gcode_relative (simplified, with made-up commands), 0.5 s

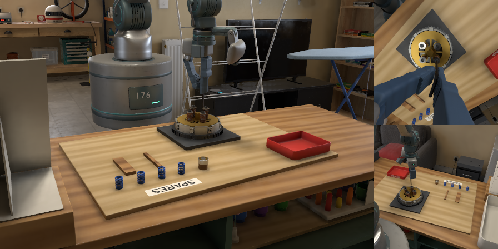R 525 25 175, 0 0 -100, 86 51 0, 4. Base. Camera 1462 -563 431, -82 47 -32, 49 87 1

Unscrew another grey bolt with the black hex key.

G91 G1 X-8.9 Y-4.1 Z-7.5 A0.2 B-0.3 C-51.4 S0.0
